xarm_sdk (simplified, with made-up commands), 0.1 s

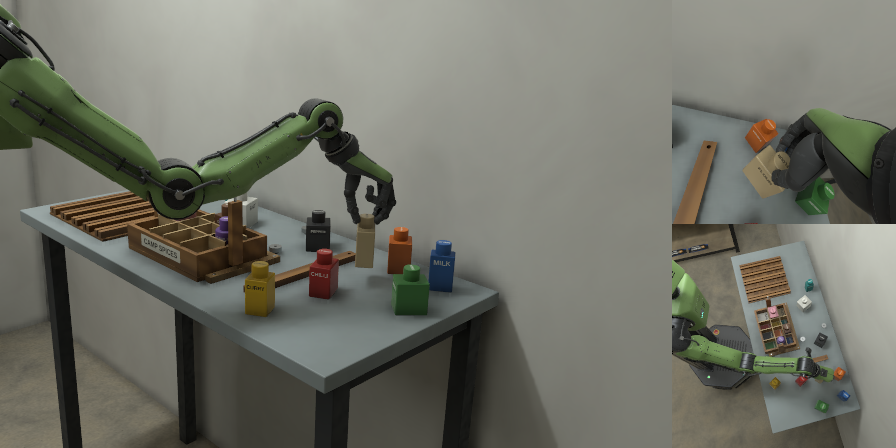R 704 -207 136, 0 0 -100, 99 -13 0, 23, tips 15 26 124, 23 65 125, 6 64 126, -10 41 57. Base. Camera 64 -1362 557, 42 85 -32, 90 -43 4
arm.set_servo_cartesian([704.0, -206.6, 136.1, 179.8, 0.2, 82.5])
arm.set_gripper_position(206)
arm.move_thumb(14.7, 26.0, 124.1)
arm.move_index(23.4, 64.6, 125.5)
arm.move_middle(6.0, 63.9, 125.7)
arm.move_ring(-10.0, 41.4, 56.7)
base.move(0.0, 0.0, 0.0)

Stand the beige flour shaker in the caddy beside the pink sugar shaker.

arm.set_servo_cartesian([687.3, -182.4, 172.1, 180.2, 0.7, 86.4])
arm.set_gripper_position(70)
arm.move_thumb(14.7, 37.5, 121.6)
arm.move_index(23.4, 58.6, 124.0)
arm.move_middle(6.0, 58.4, 123.7)
arm.move_ring(-10.0, 42.9, 55.8)
base.move(-0.1, 0.0, 0.0)
